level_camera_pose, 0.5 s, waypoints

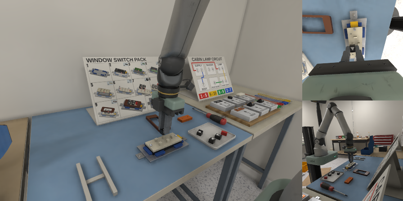R 61 276 459, -1 100 0, 57 1 -82, 17. Camera 346, 2 36 93, 100 -6 0
R515569365499600500557501418017

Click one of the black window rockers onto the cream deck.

R516573365499600500557501418000
